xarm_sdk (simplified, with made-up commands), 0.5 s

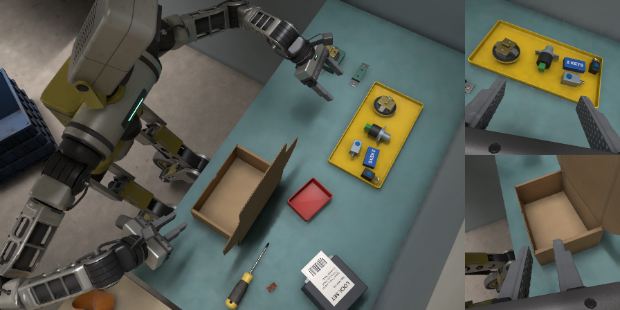R 335 -213 199, 26 77 -59, 95 -31 0, 26. L 554 329 171, 78 1 -62, 1 -100 0, 84. Base. Camera 577 -351 1099, -19 36 -91, 91 41 -3
right.set_servo_cartesian([335.0, -212.8, 198.8, 179.7, -54.0, 71.9])
right.set_gripper_position(200)
left.set_servo_cartesian([553.9, 328.9, 170.8, 179.8, -51.5, 0.6])
left.set_gripper_position(649)
base.move(0.0, 0.0, 0.0)

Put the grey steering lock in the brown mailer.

right.set_servo_cartesian([334.8, -212.7, 198.8, 179.7, -54.0, 71.9])
left.set_servo_cartesian([619.6, 259.8, 113.5, 180.1, -47.0, -0.3])
base.move(-0.2, 0.0, 0.0)
